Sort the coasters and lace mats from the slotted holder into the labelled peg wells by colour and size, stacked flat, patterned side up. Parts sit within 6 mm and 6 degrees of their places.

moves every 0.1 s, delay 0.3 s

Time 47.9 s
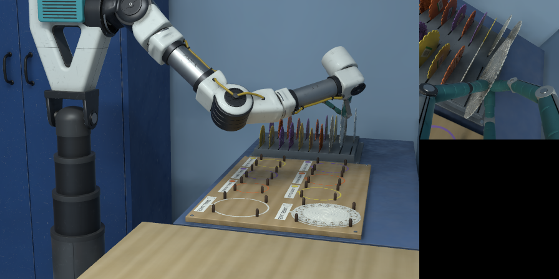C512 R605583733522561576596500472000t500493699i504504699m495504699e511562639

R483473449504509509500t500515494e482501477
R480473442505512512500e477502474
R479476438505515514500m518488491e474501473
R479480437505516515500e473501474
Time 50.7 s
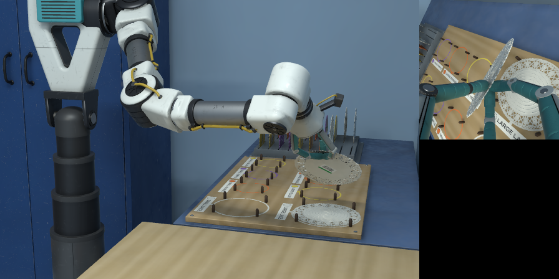C512 R565586597538565566476576439000t500493699i504504699m496504699e461551597

R500552499e519513512
R501550504
R501543505t500511496i487491494m514491494
R501531505t500503499i495496498m505496498
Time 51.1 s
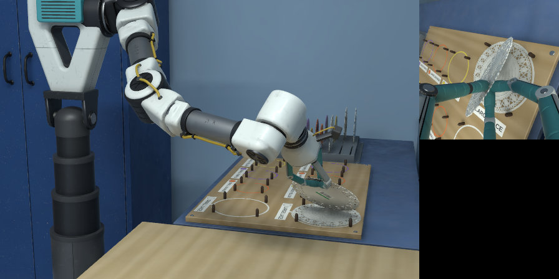C512 R562600585539566564466575443000t500493699i504504699m496504699e465549597

R501521505t500499501i500499500m500499500
R500511504t500498500i501499499m499499499
Rt500498500i501499499m498499499
Rt500498500i502499499m498499499
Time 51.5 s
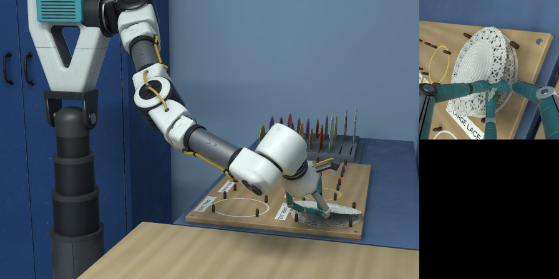C512 R563615586539566564466575443001t500494698i504506700m495505700e469554601

Rt500495500i506501499m494501499
Rt500490501i511503500m489503500
Rt500489500i511503500m489503500
Rt500496501i505502501m495501501
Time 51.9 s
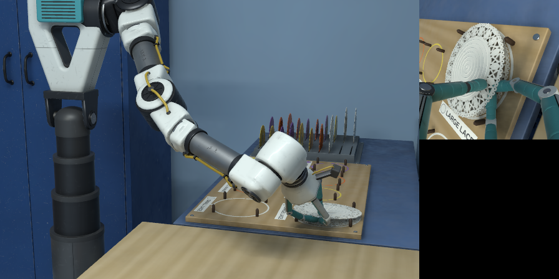C512 R563619586539566564466575443006t500490699i506507699m493507699e470555601

Rt500501500i501500500
R499498503i499500500
Rm501500500
hold
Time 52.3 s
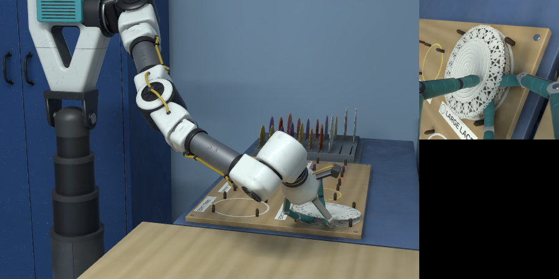C512 R563619587539567564466575443027t500479700i517510699m483509699e469555601

Rm501500500
hold
Rm501500500
hold
R496497497
R491497489
R488495483
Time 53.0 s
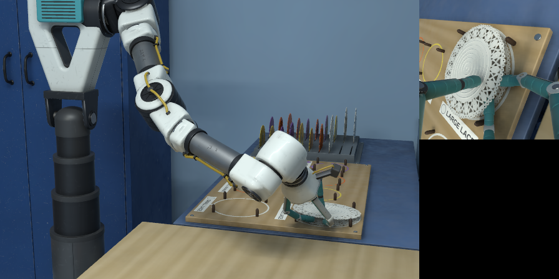C512 R563619587539567564466575443025t500481699i516510699m484509700e469555601

R487492481
R491489492
R498485510t500505499i495497499m506496498
R506482531499497497500t500502500i499499500m502498500e485514505
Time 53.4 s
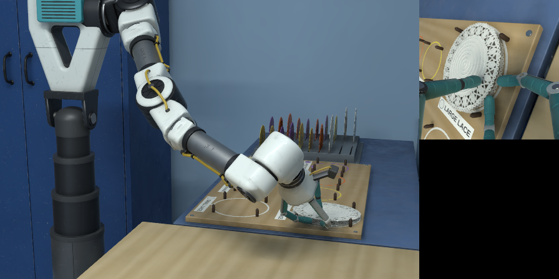C512 R560618583539567564466575443025t500481699i516510699m484510700e470553601

R511479547497493493500t500502499i498498499m503498499e482521509
R515477558496489490500t500507498i491495497m509495497e486523513
R516478562495486487500t500501500i498499500m502499500e490522514
R516479564495485485500t500505499i494497498m506496498e496521514
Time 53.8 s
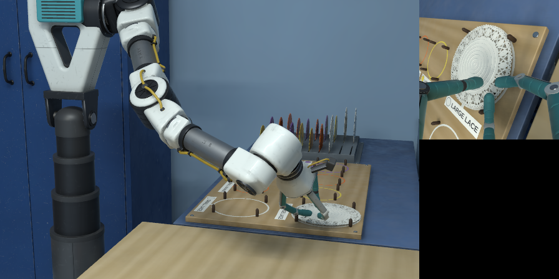C512 R560614586539566564468575442018t500484699i514508699m487507699e466553600

R516480564495484485500t500496502i505503503m494504503e500519515
R516481565495484485500i504502502
R516482566495483485500m494504502
R515484566495483484500m498501500
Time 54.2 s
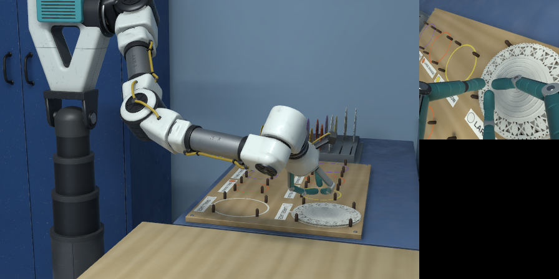C512 R566607607538565566489574433006t500489698i508505697m493504697e460561604

R515485566495483484500e512515516
R516486566495484484500e515516518
R516486566495484485500e519514518
R516487566495484485500e520512517
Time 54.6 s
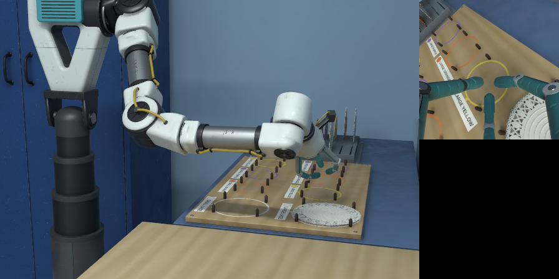C512 R571601629536563569515569429017t500484700i513507699m487508700e460567608

R516487566494484485500e522510517
R515489566494484484500
R516489567494484484500
R516490566495484484500
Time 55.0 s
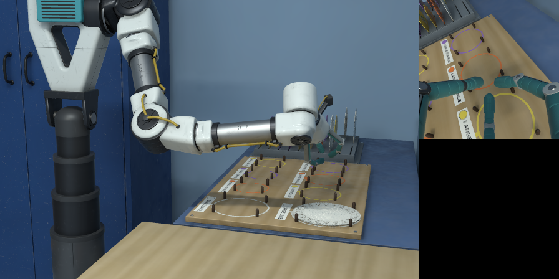C512 R577597651534561571540559430017t500484700i513507699m487508699e465572614

R516491567495484485500e530506519
R515492567495484485500e532505521
R516492567494484485500e533504522
R515493567494484484500e534501523
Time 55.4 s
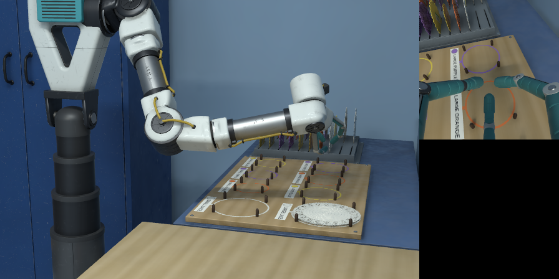C512 R582594673532560574563545436017t500484700i513507699m487508699e472574619

R515493567494484484500e535500524
R515495567494484484500e536498525
R515496567494484485500e537497526
R516498566494484485500e537495527
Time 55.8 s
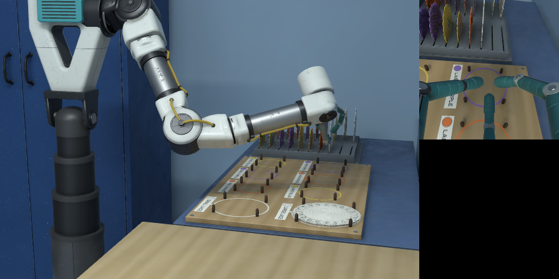C512 R588592696528560575580528448017t500484700i513507699m487508699e482576626

R515500566495485486500e536494529
R515502561496488488500e532495530
R512505554497492492500
R509507542
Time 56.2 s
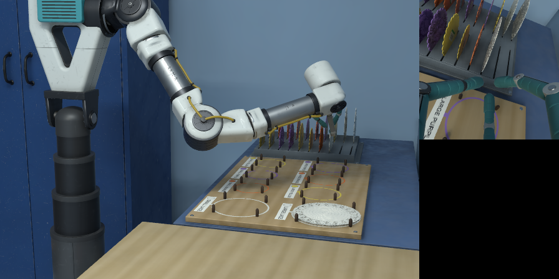C512 R593591719524561576592510463017t500484700i513507699m487508699e493575635

R506508529
R503506516500500499500
R501503507
hold
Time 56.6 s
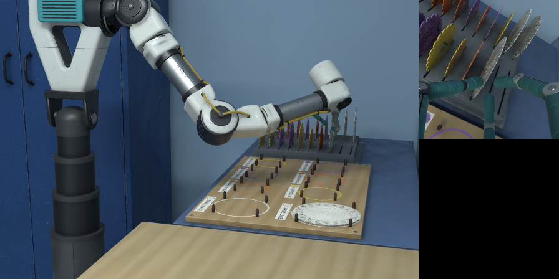C512 R597593737522561576596500472018t500484700i513507699m487508699e502574643

hold
hold
hold
hold
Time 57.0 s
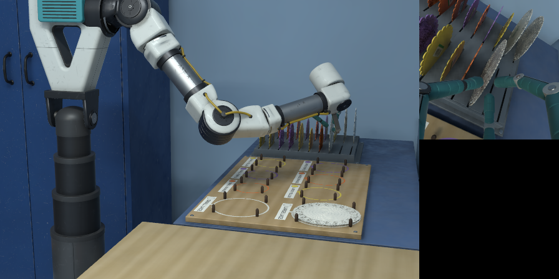C512 R598595740523561576596500472018t500484700i513507699m487508699e504574646

R499498499
R499499498
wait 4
R500503506t500505500i496498500m504497500
R502507511
